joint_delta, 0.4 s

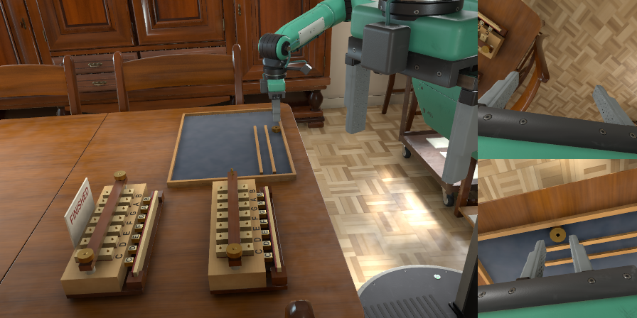R joints 105 89 -117 126 -96 80 -133, 401 -442 65, 0 1 -100, 16 99 1, 35. L joints 125 66 -94 104 112 -114 61, 484 398 388, 0 0 -100, -33 94 0, 110. Torso joints 540. Base. Camera 685 733 576, -12 -87 -48, -98 17 -6

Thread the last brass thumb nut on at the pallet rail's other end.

R497498498500497497503500 B500500500
